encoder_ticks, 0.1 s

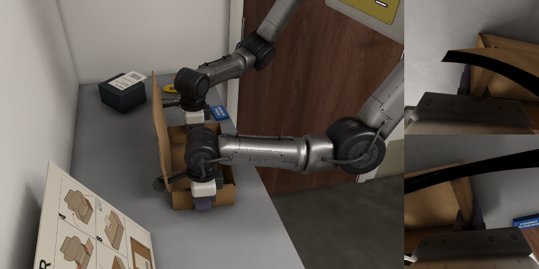R joints 25 8 -34 84 20 -101 46, 500 -97 35, 0 0 -100, -22 -97 0, 8. L joints 29 4 -23 69 14 -95 7, 560 146 17, 0 1 -100, -22 -97 -1, 9. Torso joints 546. Base. Camera 743 689 686, -25 -74 -62, -94 33 -1
2334,2134,1656,3000,2276,903,2575,8,2384,2097,1781,2832,2211,969,2130,9,546,0,0,2048

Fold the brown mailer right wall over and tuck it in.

2328,2131,1652,2970,2270,936,2571,8,2380,2098,1779,2833,2210,969,2130,0,545,0,0,2048
